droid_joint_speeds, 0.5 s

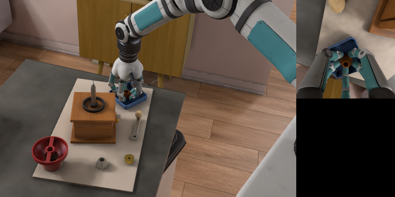R joints 11 64 69 0 46 -11, 706 -129 27, 0 0 -100, 100 -1 0, 29, tips 0 -23 146, 23 -7 147, 14 18 146, -13 17 146, -20 -7 146. Torso joints 863. Camera 68 660 868, 43 -63 -65, -78 -62 7

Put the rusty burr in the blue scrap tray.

[0.00, 0.01, -0.01, 0.00, 0.01, 0.02, 0.81, -0.002, -0.036, 0.018, 0.052, -0.008, 0.028, 0.026, 0.038, 0.024, -0.022, 0.030, 0.018, -0.041, -0.010, 0.021, 0.000]
